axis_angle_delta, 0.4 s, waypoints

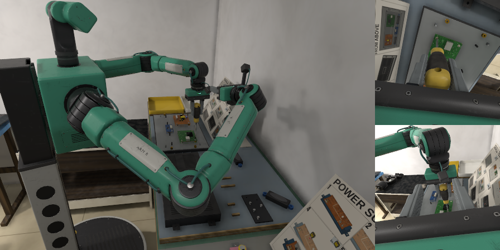R 562 -258 381, 8 99 -14, 100 -8 0, 49. L 581 -68 198, 0 -1 -100, -98 18 0, 33. Base. Camera -14 -1014 684, 45 78 -45, 87 -49 3

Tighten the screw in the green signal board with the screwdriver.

right position: 0.0 0.0 0.0; rotation: 0.27 -0.82 0.51 0.2
left position: -0.2 0.2 -0.4; rotation: 0.01 0.00 -1.00 57.0; gripper: 0.0
base: 0.0 0.0 0.0
